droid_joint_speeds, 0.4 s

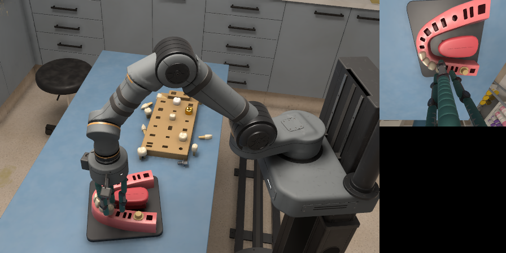R joints -14 12 39 105 -11 42 42, 583 52 935, -1 0 -100, -77 -64 1, 36. Torso joints 820. Base. Camera 505 818 1869, -13 -76 -64, -99 12 5

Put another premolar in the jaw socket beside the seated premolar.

[0.15, 0.08, -0.40, 0.38, 0.00, 0.08, -0.28, 0.68, 0.000, 0.000, 0.000, 0.000]
